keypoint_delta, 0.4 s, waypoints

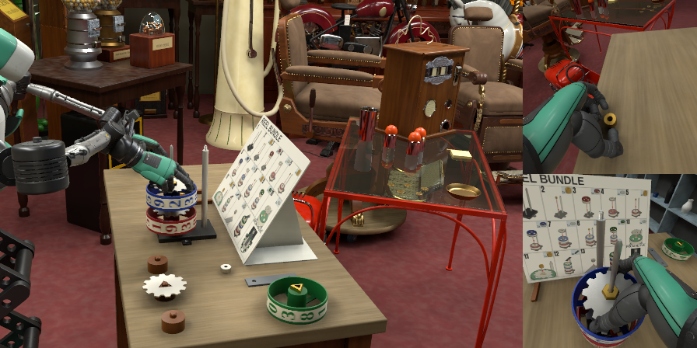R -202 600 1478, 19 85 49, 96 -6 -27, 87, tips 16 -6 125, 23 101 126, 6 92 127, -10 43 56, -22 42 51. L -322 727 1939, 31 89 -34, -75 0 -67, 21, tips 17 -21 106, 17 -72 107, 6 -43 74, -10 -40 66, -21 -39 60. Base. Camera 736, 2 35 94, 100 -5 0

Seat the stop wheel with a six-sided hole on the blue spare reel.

R500494497496501501504500499t500498500i500501500m500504500r500500500l500500500 L501510500511501510488501490t501488500i501512500m500500501r500500501l501500500 B500500500
